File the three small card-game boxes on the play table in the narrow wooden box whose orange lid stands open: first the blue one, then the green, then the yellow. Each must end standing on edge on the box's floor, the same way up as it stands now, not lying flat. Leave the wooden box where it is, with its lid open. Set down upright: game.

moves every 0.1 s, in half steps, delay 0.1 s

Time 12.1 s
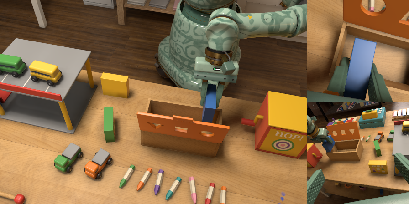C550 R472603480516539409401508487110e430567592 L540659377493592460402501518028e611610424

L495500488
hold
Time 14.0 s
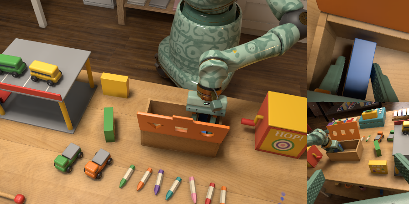C550 R472603480516539409401508486110e430567592 L539686374491591460402500521041e607624428

L502494501
L502472501
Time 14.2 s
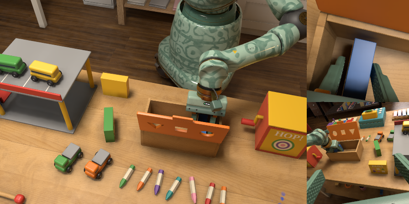C550 R472603480516539409401508486110e430567592 L539685374491591460402500521041e607623428

L499442502
L496418502e509458481
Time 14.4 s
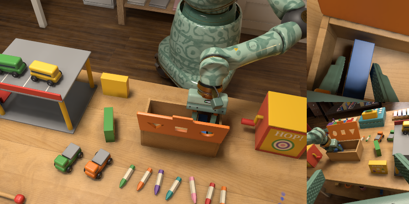C550 R472603480516539409401508486110e430567592 L539680374491591460402500521041e609620427

L487410502498498499500e501456477
L459428507497494500500e473464467
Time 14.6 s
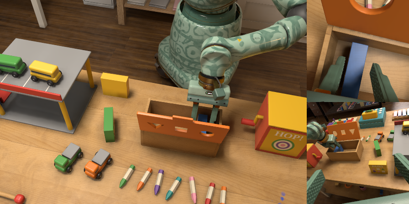C550 R472603480516539409401508486110e430567592 L538670374492591459402500520041e609615425

L429452512497492500517e443490462
L413478512497490500500e420532473
